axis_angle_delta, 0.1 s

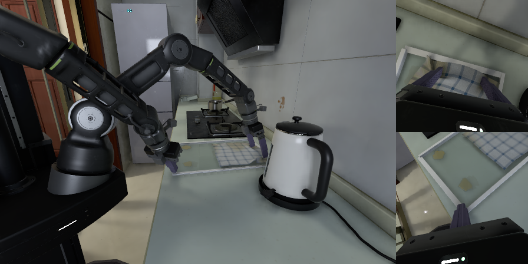R 144 408 823, -19 50 -85, 93 36 0, 0. L 313 780 823, 21 27 -94, 79 -61 0, 110. Camera 613 14 1166, -63 71 -31, 75 66 -1

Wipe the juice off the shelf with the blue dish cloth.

right position: 0.0 0.0 -0.8; rotation: -0.95 -0.28 0.14 0.3
left position: -1.3 -1.2 1.0; rotation: 0.70 0.37 0.61 0.1
